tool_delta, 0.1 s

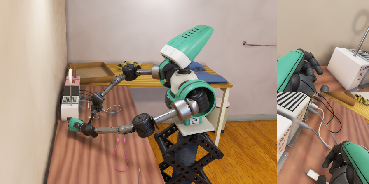R -249 867 1629, -18 98 8, -2 -8 100, 6, tips 17 32 106, 18 62 108, 7 43 74, -10 40 66, -21 39 60. L -328 842 1487, -15 44 88, 96 27 2, 12, tips 17 -28 107, 18 -66 108, 6 -43 74, -10 -41 66, -22 -39 59. Base. Camera 893, 3 38 92, 100 -7 0

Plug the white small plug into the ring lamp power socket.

R502494512490499506501t500500499i500497498m500500499r500500500l500500500 L500500500500500500501t500500500i500500500m500500500r500500500l501500499 B500500500
